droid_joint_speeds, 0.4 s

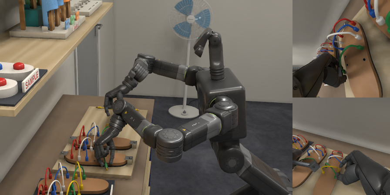R joints 105 27 -82 112 60 -77 105, 514 28 152, 7 46 -88, 99 -15 0, 9, tips 15 30 124, 15 64 126, 6 43 74, -10 40 66, -21 39 60. L joints 93 45 -82 107 48 -106 61, 532 276 49, -18 39 -90, -96 -28 7, 10, tips 15 -30 124, 15 -65 125, 6 -43 74, -10 -41 66, -21 -39 59. Torso joints 192. Base. Camera 469 1746 911, -6 -93 -37, -100 5 3

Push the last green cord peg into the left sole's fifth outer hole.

[0.00, 0.00, 0.00, 0.00, 0.00, 0.00, 0.00, 0.91, 0.000, 0.000, 0.000, 0.000, 0.000, 0.000, 0.000, 0.000, 0.000, 0.000, 0.000, 0.000, 0.000, 0.000, 0.000, -0.03, 0.00, -0.01, -0.01, -0.03, 0.03, 0.00, 0.91, -0.001, -0.007, 0.000, 0.000, 0.005, 0.000, 0.000, 0.000, 0.000, 0.000, 0.000, 0.000, 0.000, 0.000, 0.000, 0.000, 0.000, 0.000, 0.000]
